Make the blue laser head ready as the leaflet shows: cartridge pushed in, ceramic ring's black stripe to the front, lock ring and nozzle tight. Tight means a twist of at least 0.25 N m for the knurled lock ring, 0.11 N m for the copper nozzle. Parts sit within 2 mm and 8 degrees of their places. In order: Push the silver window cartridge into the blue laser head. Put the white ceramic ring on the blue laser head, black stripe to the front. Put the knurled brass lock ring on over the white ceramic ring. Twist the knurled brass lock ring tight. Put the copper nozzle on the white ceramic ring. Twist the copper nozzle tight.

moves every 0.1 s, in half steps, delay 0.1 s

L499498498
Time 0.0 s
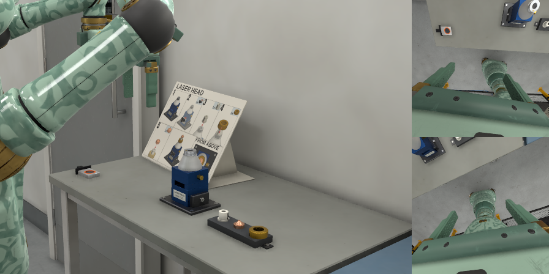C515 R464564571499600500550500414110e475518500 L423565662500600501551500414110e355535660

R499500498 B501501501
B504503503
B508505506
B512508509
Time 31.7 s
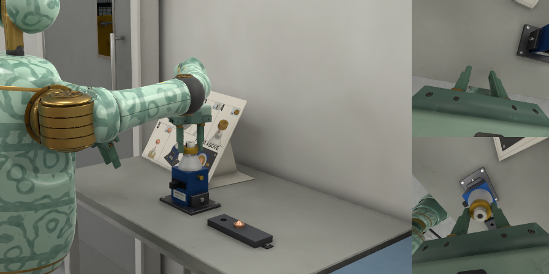C515 R490617655500600499598500521047e487563583 L432632673529593524564500423040e354571696

R498496501501568502500
R498496501500530500515
R498496501502510499509
hold
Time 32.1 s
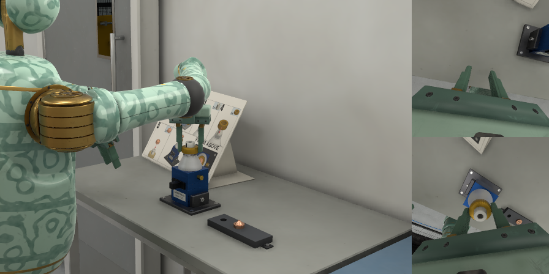C515 R490616655500600500599499488062e488563583 L432632673529593524564500423040e354571696

R500498500501500502500
R500500500501492502500
R499500498500452500500
R499500498499412498500
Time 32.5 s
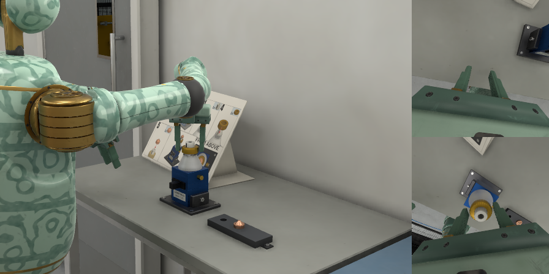C515 R490616655500600500600500503056e488563583 L432632673529593524564500423040e354571696

R499498498500394500500
R499498498500392500500
R501498497500392500500
R500498500500392500500
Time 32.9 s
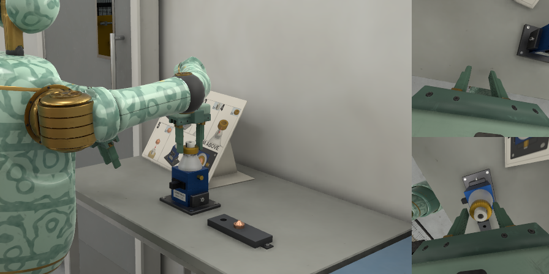C515 R490616655500600500566500575056e488561583 L432632673529593524564500423040e354571696

R500498500500392500500
R499500498500390500500
R499500498502390499500
R499498498502392499500
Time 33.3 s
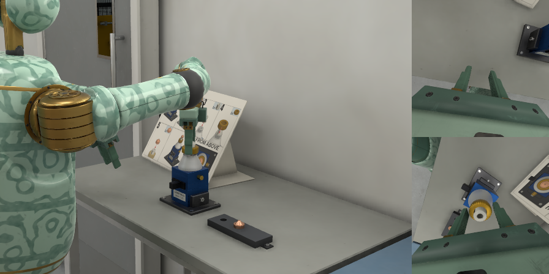C515 R490616655500600500488500599056e487558583 L432632673529593524564500423040e354571696

R500498500500392500500
R500498500500392500500
R499500498500392500500
R499498498500390500500
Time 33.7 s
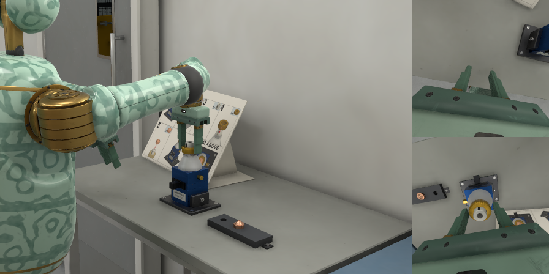C515 R490616655500600500419500558056e487557583 L432632673529593524564500423040e354571696

R499498498500390500500
R500500500500392500500
R500500500500390500500e500504500
R497498499501390502500
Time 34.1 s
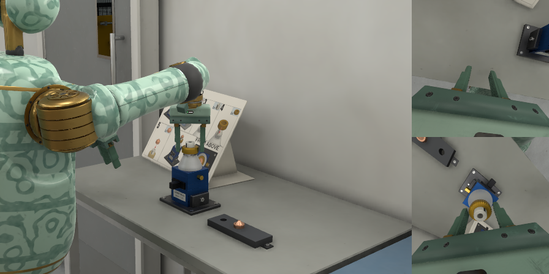C515 R490616655500600499402500478056e487556583 L432632673529593524564500423040e354571696

R499500498500392500500
R500498500500392500500
R498498501500392500500
R499498498500392500500
